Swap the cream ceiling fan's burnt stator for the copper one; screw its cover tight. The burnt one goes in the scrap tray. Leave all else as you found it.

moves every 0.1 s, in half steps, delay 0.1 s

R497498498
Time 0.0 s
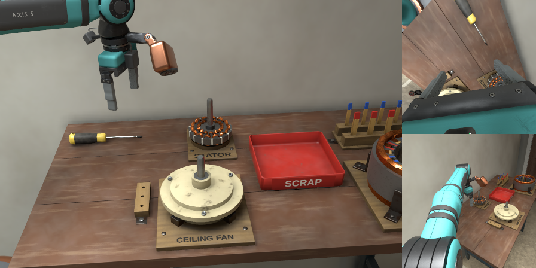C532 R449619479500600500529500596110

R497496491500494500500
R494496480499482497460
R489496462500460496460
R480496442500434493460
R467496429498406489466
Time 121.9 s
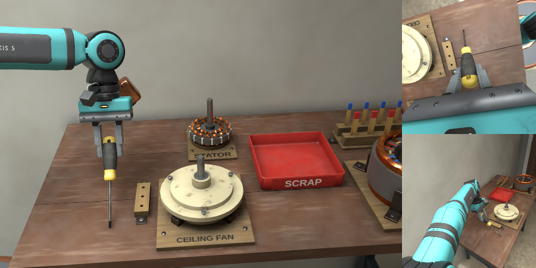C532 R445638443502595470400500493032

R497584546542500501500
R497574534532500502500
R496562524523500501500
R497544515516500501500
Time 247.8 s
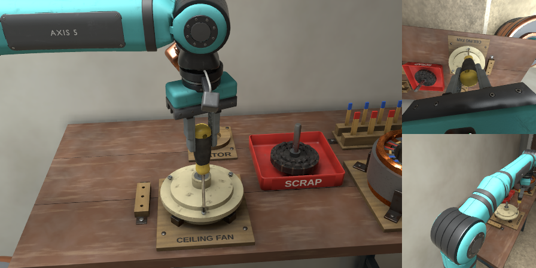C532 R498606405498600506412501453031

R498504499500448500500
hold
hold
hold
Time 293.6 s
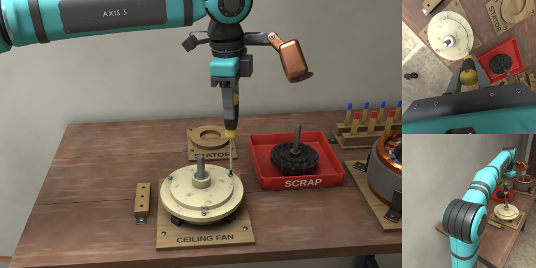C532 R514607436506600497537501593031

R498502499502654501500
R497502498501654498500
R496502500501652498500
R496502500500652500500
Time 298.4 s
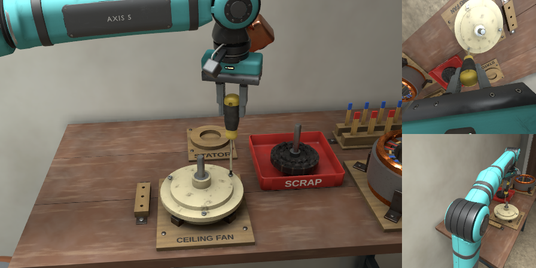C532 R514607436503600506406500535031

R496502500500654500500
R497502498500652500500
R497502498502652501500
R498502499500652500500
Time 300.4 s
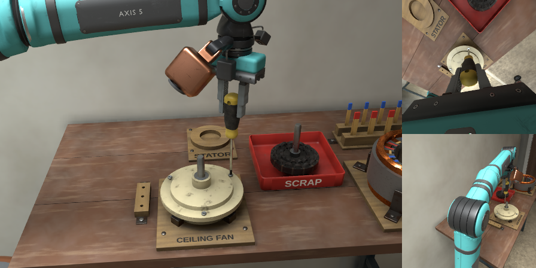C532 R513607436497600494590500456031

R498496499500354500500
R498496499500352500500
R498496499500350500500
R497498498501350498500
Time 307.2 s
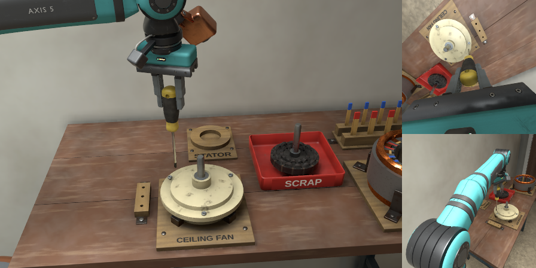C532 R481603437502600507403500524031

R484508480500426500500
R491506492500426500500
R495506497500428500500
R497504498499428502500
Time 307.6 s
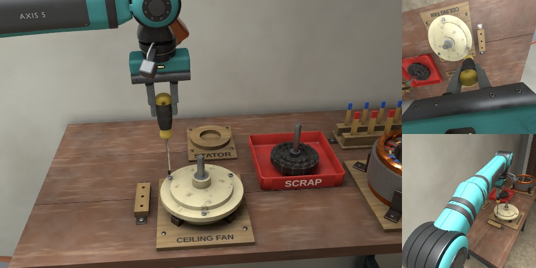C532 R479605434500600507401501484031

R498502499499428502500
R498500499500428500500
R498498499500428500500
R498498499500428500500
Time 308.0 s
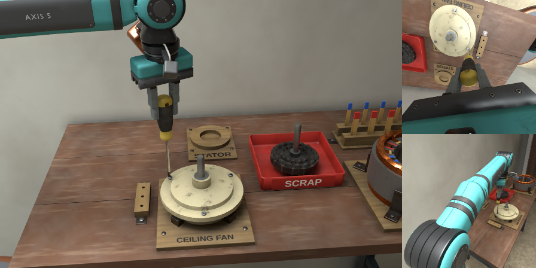C532 R479606434496600506415500447031

R497498498500428500500
R498500499500428500500
R497504498500438500500
R498504499499494502500
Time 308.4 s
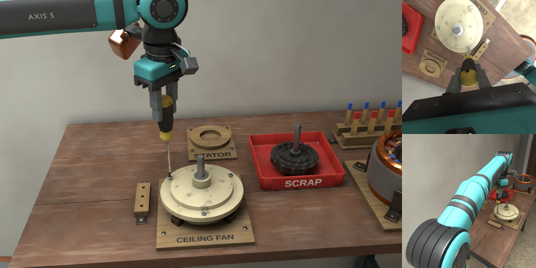C532 R479606434495600504442501419031

R498504499499560502500
R498502499499616502500
R497502498499642502500
R497502498499650502500
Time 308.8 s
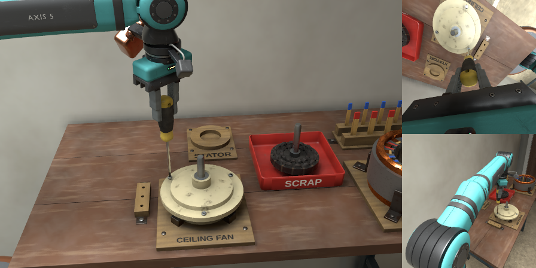C532 R479606434496600506422501438031

R497502498499652502500
R497502498499652502500
R496502500499652502500
R496502500499652502500
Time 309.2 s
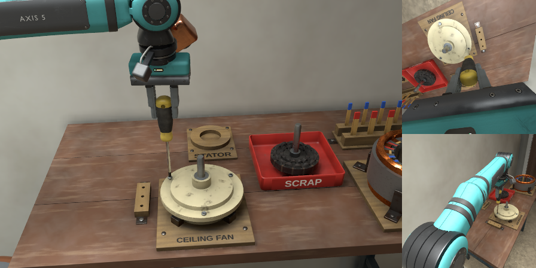C532 R479606434501600507401500514031

R496500500499650502500
R496500500499648502500
R497500498500646500500
R497500498500646500500
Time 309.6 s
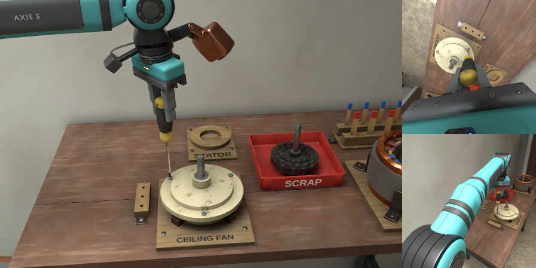C532 R479606434506600504441500581031

R497500498500646500500
R497500498499646502500
R497500501499646502500
R496500500499648502500
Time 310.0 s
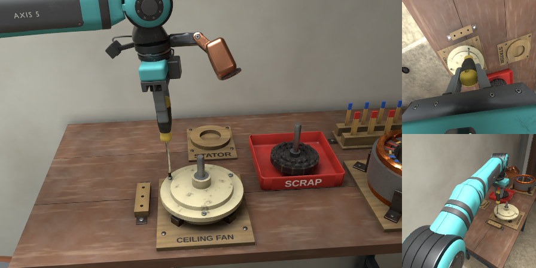C532 R479606434507600499515500599031

R496500500500650500500
R497500498500652500500
R497500498500652500500
R498500499499652502500
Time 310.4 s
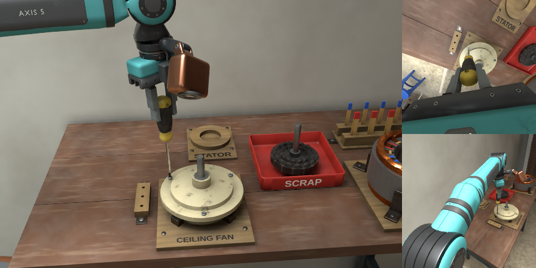C532 R479607434504600495582500558031

R498500499499652502500
R498500499499652502500
R497500498497652501500
R496498500497628501500
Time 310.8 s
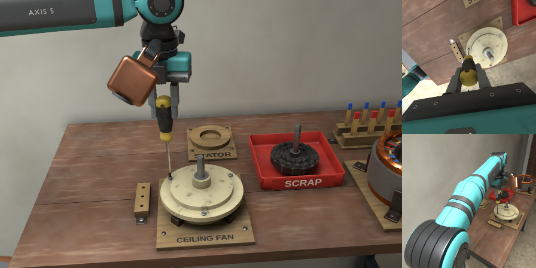C532 R479607434498600494598500480031

R497494498497584501500
R497492498500516500500
R498492496500446500500
R497492498500394500500
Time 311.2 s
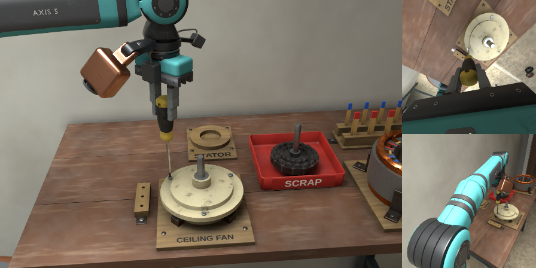C532 R479606434496600495582500443031

R498496499500366500500
R498496499500354500500
R498496499500352500500
R498496499501350498500
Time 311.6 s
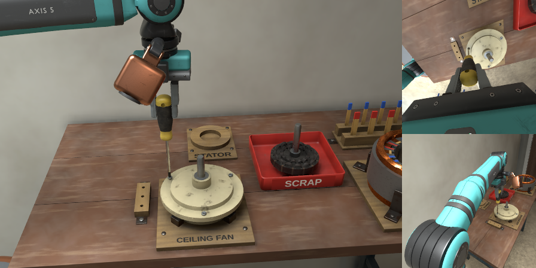C532 R479606434499600493600501509031

R498496499501350498500
R497498498501350498500
R496498500501352498500
R497498501501354498500
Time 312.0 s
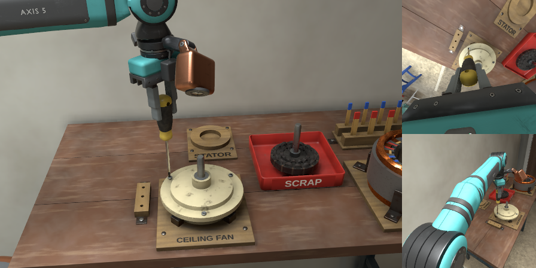C532 R479606434505600495562501579031

R497496501501356498500
R498496499502356501500
R497496498502356501500
R497496498502356501500
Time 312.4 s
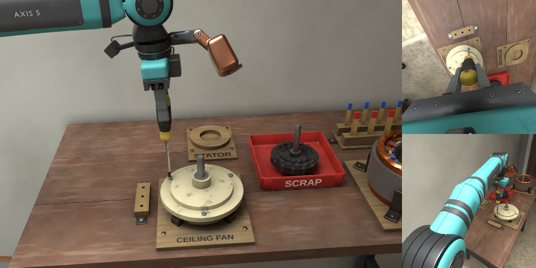C532 R479606434506600500488501599031

R497498498503356499500
R496498500502354501500
R498498499500354500500
R498498499500352500500
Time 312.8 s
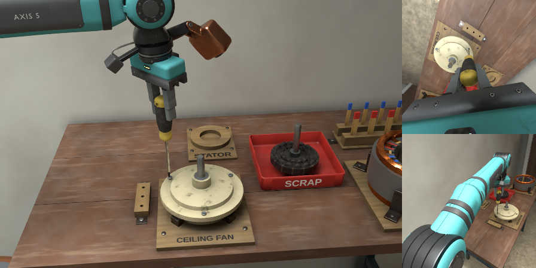C532 R479606434504600505421500561031

R498498499500350500500
R498496499502350501500
R496496500501350503500
R496498500501350503500
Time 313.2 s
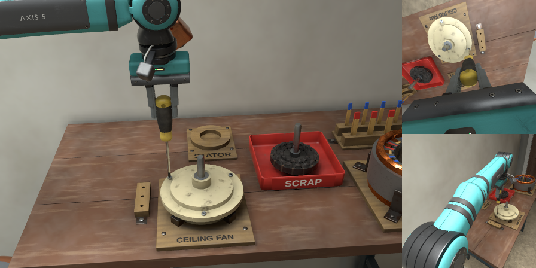C532 R479606434499600507401501485031

R496502500499350502500
R498504499500358500500
R498504499499396502500
R497504498499440502500
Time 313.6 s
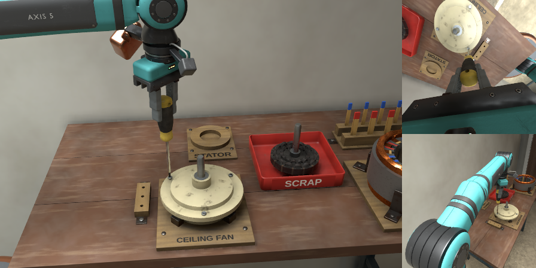C532 R479606434495600504442501419031

R497502498499476502500
hold
hold
hold
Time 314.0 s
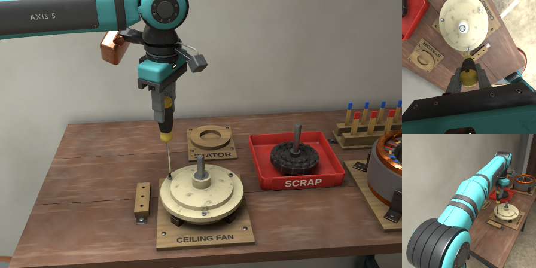C532 R479607434494600503457501410031

R497500498499546502500
R497500498499592502500
R497500498499632502500
R497500498499646502500
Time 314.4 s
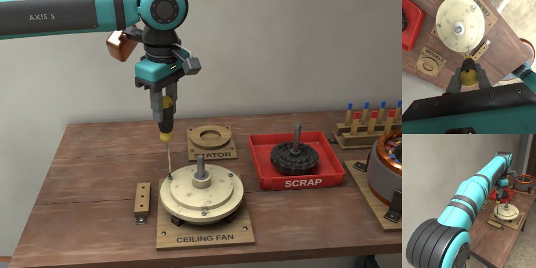C532 R479607434495600505436501423031

R497500498499650502500
R497500498499652502500
R497500498499652502500
R497500498499652502500
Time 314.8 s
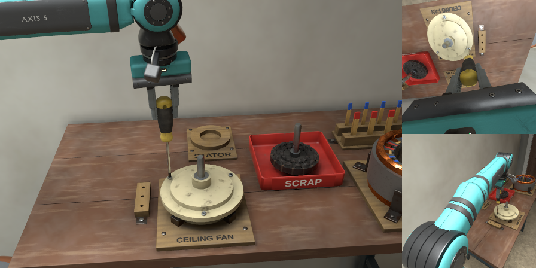C532 R479607434500600507400501493031

R497500498499652502500
R497500498499650502500
R497500498499650502500
R497500498499648502500
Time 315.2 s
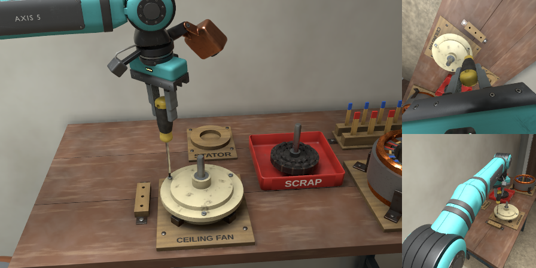C532 R479607434505600505426500567031

R496500500500646500500
R496500500500646500500
R496500500500646500500
R497500501499646502500
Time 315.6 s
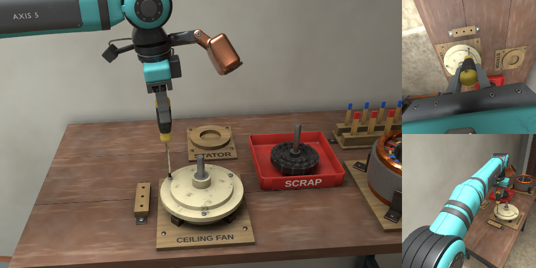C532 R479607434507600500495500600031

R498500499499648502500
R498500499499650502500
R497500498500652500500
R497500498500654500500
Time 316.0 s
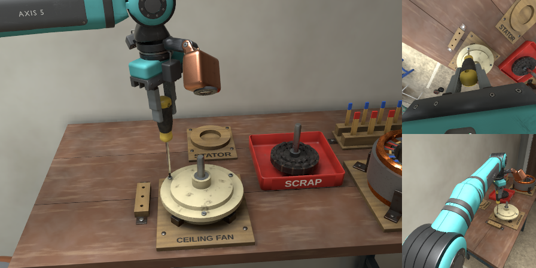C532 R479607434505600495568500574031

R496500500498654499500
R497500501497652501500
R497500501499652502500
R497500498500652500500
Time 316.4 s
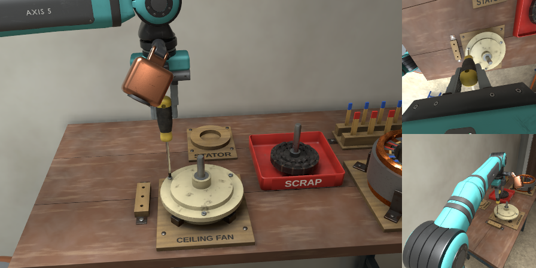C532 R479607434500600493600500501031

R497498498500628500500
R497494498500586500500
R498492499499518502500
R498492499499448502500
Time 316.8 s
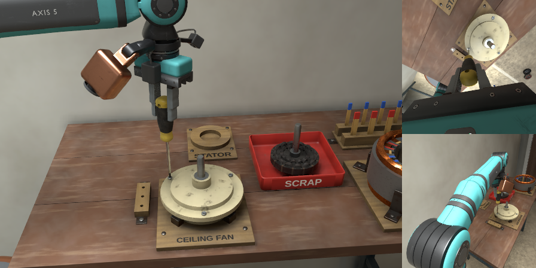C532 R479607434496600495581500441031

R497494498500394500500
R497496498500364500500
R497496498501354498500
R498496499500352500500
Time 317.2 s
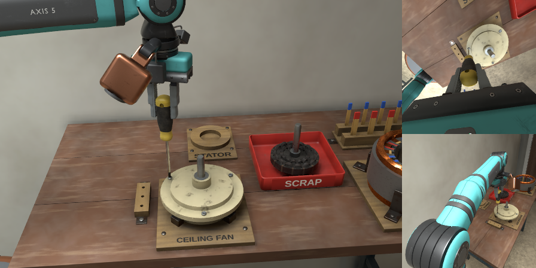C532 R479606434498600493599501489031

R498496499501350498500
R498496499501350498500
R497496498501350498500
R497496498501352498500
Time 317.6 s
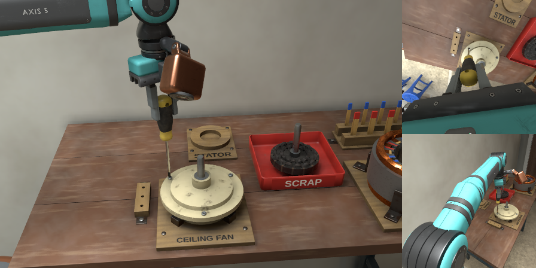C532 R479606434504600494576501565031

R498498499501354498500
R498498499501356498500
R498498499500356500500
R496496500500356500500
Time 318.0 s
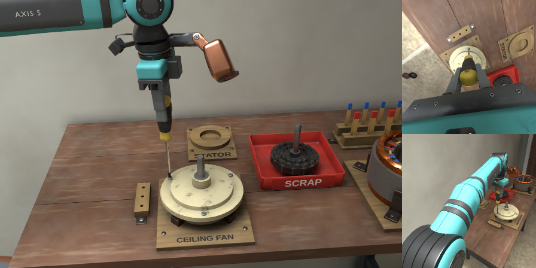C532 R479606434507600499507501600031

R497496501502356501500
R496496500502356501500
R497498501502356501500
R497498498502354501500
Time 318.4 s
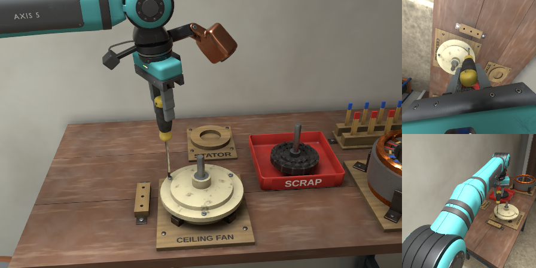C532 R479606434505600504435501576031

R497498498502352501500
R497498498502350501500
R498498499500350500500
R497496501499350502500
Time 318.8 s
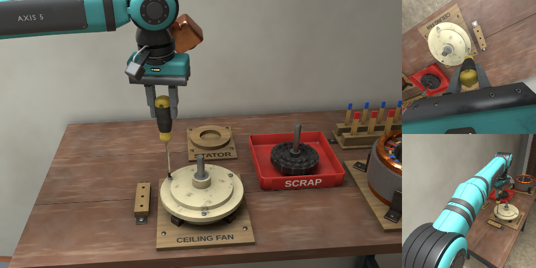C532 R479606434501600507400501505031

R498498499499350502500
R497500498501350503500
R497504498501364503500
R497504498500440500500
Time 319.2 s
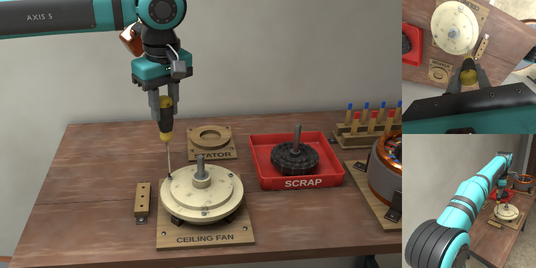C532 R479606434495600505428500431031

R497504501499528502500
R498504499499602502500
R497500498499636502500
R497500498499648502500
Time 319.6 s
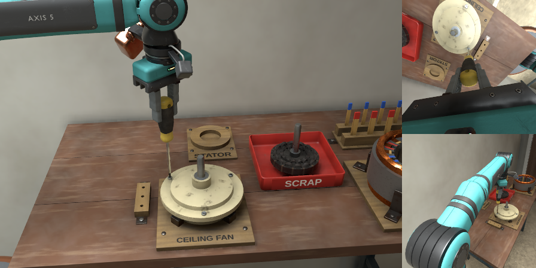C532 R479607434496600506422500438031

R497500498499652502500
R497500498499652502500
R497500498499652502500
R496500500499652502500
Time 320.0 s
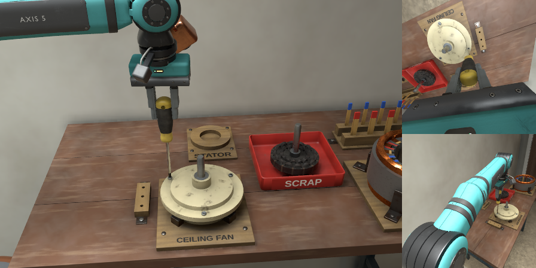C532 R479607434501600507401500513031

R496500500499650502500
R496500500499648502500
R497500498499646502500
R497500498500646500500
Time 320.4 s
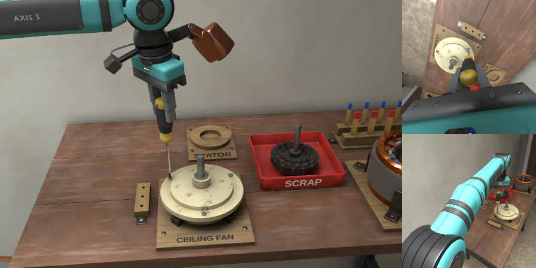C532 R479607434506600504441500581031

R497500498500646500500
R496500500500646500500
R496500500499646502500
R497500501499648502500
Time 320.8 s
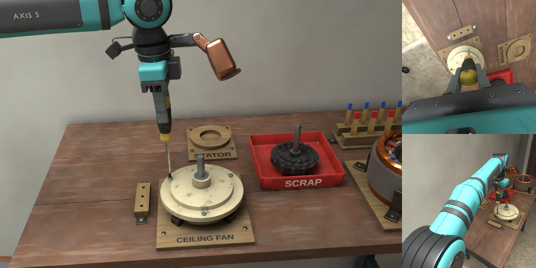C532 R479607434507600499515500599031

R498500499499650502500
R497500498500650500500
R497500498500652500500
R497500498500652500500
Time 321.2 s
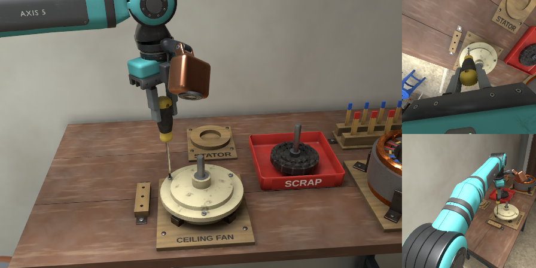C532 R479607434504600494581500558031

R498500499500652500500
R498500499499652502500
R497500501499652502500
R496500500498628499500
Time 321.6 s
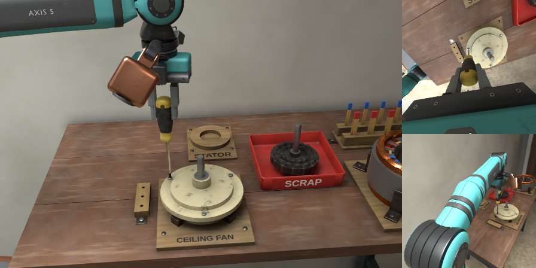C532 R479607434498600493598500480031

R497500498498584499500
hold
hold
hold
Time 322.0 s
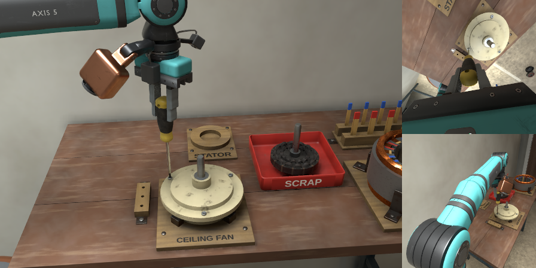C532 R479607434496600495579500439031

hold
R498496499
R498492499499494502500
R498492499500456500500
R497492498500412500500
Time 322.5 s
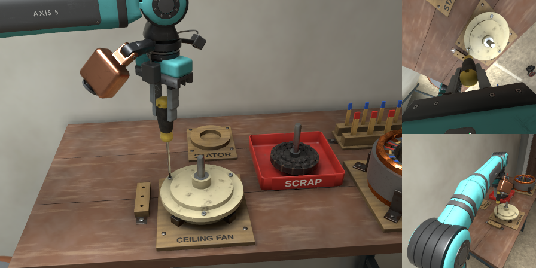C532 R479607434495600495580500439031

R497494498500374500500
R497496498500358500500
R498498499500352500500
R498498499501350498500
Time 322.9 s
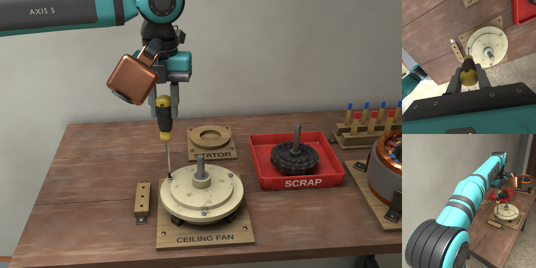C532 R479606434499600493600501499031

R498496499501350498500
R497496498501350498500
R497496498501352498500
R498496499501352498500
